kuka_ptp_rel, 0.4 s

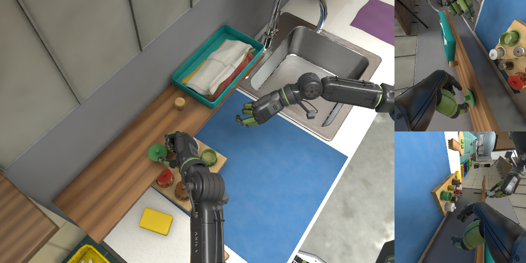R joints 84 57 -82 86 113 -39 -93, 632 -244 175, 75 3 -66, -4 100 0, 43, tips 15 18 125, 24 75 125, 6 76 125, -10 40 66, -21 39 60. L joints 97 23 -83 73 61 -48 -29, 708 61 285, 75 26 -61, -32 95 1, 20, tips 15 -22 124, 15 -72 126, 6 -43 74, -10 -40 66, -21 -39 59. Torso joints 475. Base. Camera 427 283 1038, 29 -38 -88, -79 -61 0

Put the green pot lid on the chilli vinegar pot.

R: GRIP(42.8)
L: PTP_REL {A1 -0.57, A2 -0.49, A3 0.02, A4 -1.81, A5 0.46, A6 0.98, A7 -1.42}
L: GRIP(17.9)
L: SET_thumb({thumb_x -0.1, thumb_y -1.5, thumb_z 0.0})
L: SET_index({index_x 0.2, index_y 2.4, index_z 0.0})
